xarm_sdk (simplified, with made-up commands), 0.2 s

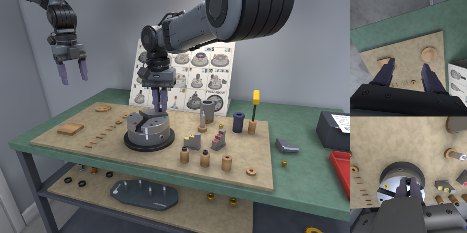R 303 -15 101, 0 -1 -100, 14 -99 1, 12. L 330 330 159, 0 0 -100, 91 -40 0, 62. Base. Camera -302 -285 382, 85 31 -43, 33 -94 -2
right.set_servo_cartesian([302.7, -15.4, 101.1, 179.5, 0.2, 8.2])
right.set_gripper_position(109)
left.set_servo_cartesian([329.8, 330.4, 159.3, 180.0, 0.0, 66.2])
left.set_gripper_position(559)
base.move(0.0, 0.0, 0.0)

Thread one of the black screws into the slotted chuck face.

right.set_servo_cartesian([305.7, -13.5, 101.1, 180.0, 0.2, -19.8])
right.set_gripper_position(0)
left.set_servo_cartesian([330.6, 330.3, 159.6, 179.9, 0.0, 66.2])
